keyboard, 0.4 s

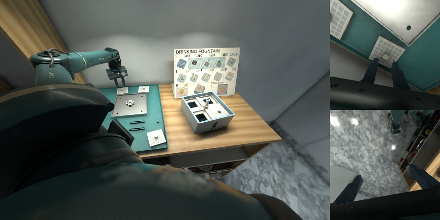R 396 162 -90, 0 100 0, -73 0 69, 110. L -304 419 654, -10 98 15, -86 -1 -52, 32. Base. Head 43 46. Camera 483, 0 71 70, 100 0 0

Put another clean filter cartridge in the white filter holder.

L> f8 s1
